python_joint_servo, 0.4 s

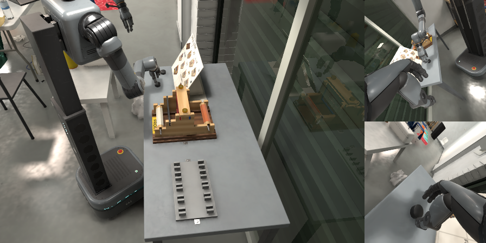R joints 11 18 -55 88 7 -43 0, 470 23 51, 18 -11 -98, 54 84 0, 54, tips 17 12 123, 27 82 125, 6 82 125, -13 40 66. L joints 34 72 -39 73 122 -83 -104, 517 416 246, 8 -9 -99, 16 98 -7, 52, tips 17 -12 124, 27 -81 125, 6 -81 125, -13 -40 66. Torso joints 850. Base. Camera -321 -1236 1105, 45 56 -70, 78 -63 0
right.servo_j([0.190, 0.307, -0.968, 1.539, 0.114, -0.743, -0.001])
right.gripper.move(0.054)
right.move_thumb(0.017, 0.012, 0.123)
right.move_index(0.027, 0.082, 0.125)
right.move_middle(0.006, 0.082, 0.125)
right.move_ring(-0.013, 0.040, 0.066)
left.servo_j([0.595, 1.265, -0.688, 1.276, 2.133, -1.441, -1.807])
left.gripper.move(0.052)
left.move_thumb(0.017, -0.012, 0.124)
left.move_index(0.027, -0.081, 0.125)
left.move_middle(0.006, -0.081, 0.125)
left.move_ring(-0.013, -0.040, 0.066)
torso.move(0.850)
base.move(0.000, 0.000, 0.000)

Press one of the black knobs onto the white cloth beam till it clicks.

right.servo_j([0.205, 0.278, -0.970, 1.409, 0.119, -0.638, -0.012])
right.gripper.move(0.053)
right.move_middle(0.006, 0.082, 0.124)
right.move_ring(-0.013, 0.040, 0.067)
left.servo_j([0.595, 1.266, -0.688, 1.276, 2.133, -1.441, -1.807])
left.move_thumb(0.017, -0.013, 0.124)
